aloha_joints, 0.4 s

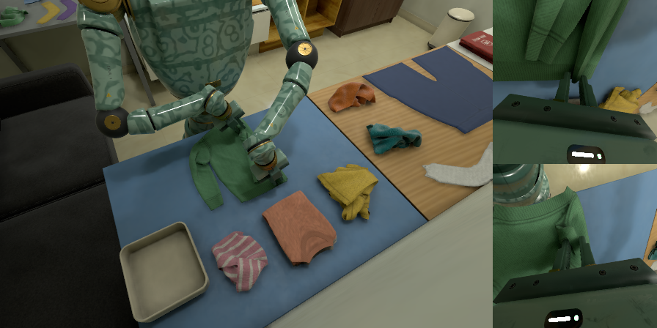R joints 46 23 -93 115 58 -70 113, 253 55 34, 1 50 -87, -1 87 50, 18. L joints 73 0 -103 56 92 -98 96, 518 69 27, 13 34 -93, -5 94 33, 18. Torso joints 382. Base. Camera 843 -227 746, -49 26 -83, 45 89 2
[1.273, 0.003, -1.804, 0.975, 1.599, -1.706, 1.682, 0.16, 0.810, 0.402, -1.617, 2.003, 1.006, -1.226, 1.967, 0.16, 0.382, 0.000, 0.000, 0.000]

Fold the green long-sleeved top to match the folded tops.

[1.296, 0.010, -1.789, 1.014, 1.626, -1.735, 1.708, 0.22, 0.841, 0.421, -1.612, 2.059, 1.050, -1.290, 2.010, 0.20, 0.382, 0.000, 0.000, 0.000]
